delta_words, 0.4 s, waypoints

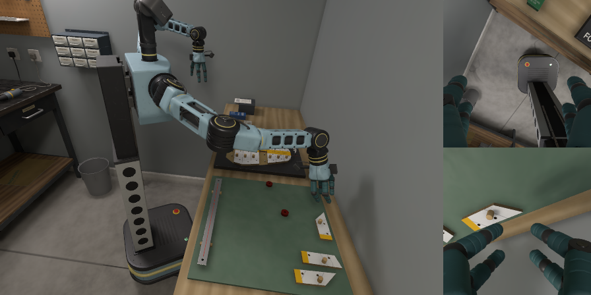R 393 574 618, 33 92 -22, 55 0 83, 31, tips 18 -24 131, 19 24 131, -19 23 131, -19 -24 131. L -112 385 1346, 0 100 0, 40 0 -91, 112, tips 19 66 131, 19 -66 131, -19 -66 131, -19 66 131. Base. Camera 678, 3 54 84, 100 -5 0

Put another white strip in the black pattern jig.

R down 38 near 64 cw 18i500500500m500499500r500500500 L right 0 B500500500
